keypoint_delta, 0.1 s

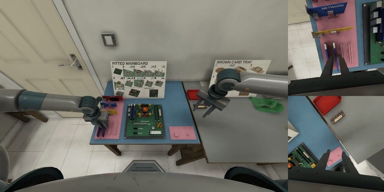R 330 546 306, 0 100 0, 71 0 -71, 50. L -268 679 274, 0 100 0, 100 0 1, 22. Base. Head 0 52. Camera 720, 0 79 61, 100 0 0

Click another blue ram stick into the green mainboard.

R500500500 L500501500478499500522499500
